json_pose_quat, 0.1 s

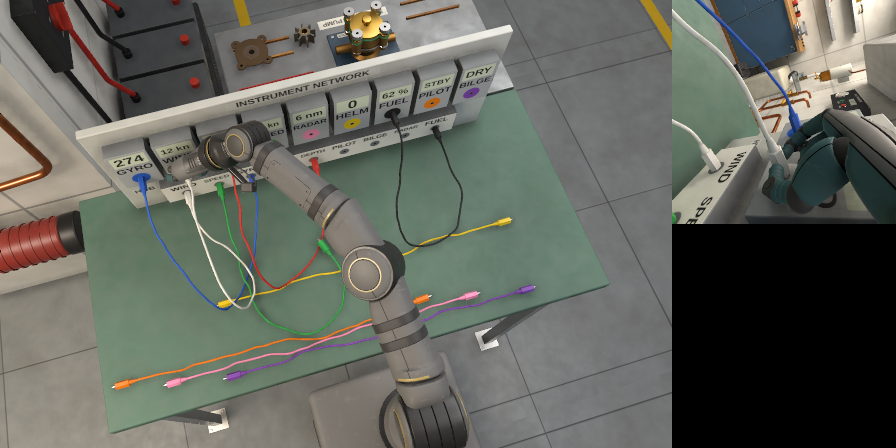R 642 301 181, 41 19 -89, -7 98 17, 3, tips 16 28 91, 15 49 92, 5 38 52. Base. Camera 71 149 1181, 35 -10 -93, -29 -96 -1
{"arm": {"position": [0.642, 0.301, 0.181], "rotation": [0.214, -0.017, 0.972, 0.091], "gripper": 0.003, "thumb": [0.016, 0.028, 0.091], "index": [0.015, 0.049, 0.092], "middle": [0.005, 0.038, 0.052]}, "base": [0.000, 0.000, 0.000]}

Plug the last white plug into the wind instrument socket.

{"arm": {"position": [0.646, 0.302, 0.179], "gripper": 0.000, "thumb": [0.016, 0.042, 0.083], "index": [0.018, 0.035, 0.084]}}
